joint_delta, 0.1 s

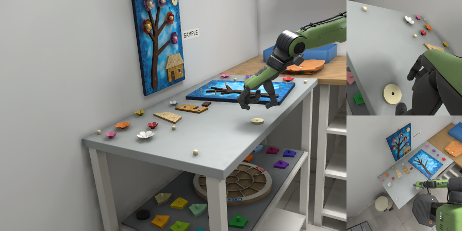R joints -46 23 131 -49 27, 242 -233 38, 0 0 -100, 100 -9 0, 29, tips 16 16 107, 16 78 107, 6 43 74, -10 40 66. Torso joints 790. Base. Camera 530 743 379, -2 -95 -32, -99 5 -10

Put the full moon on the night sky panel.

R499500500501500500t500500500i500500500m500500500r500500500 B500500524
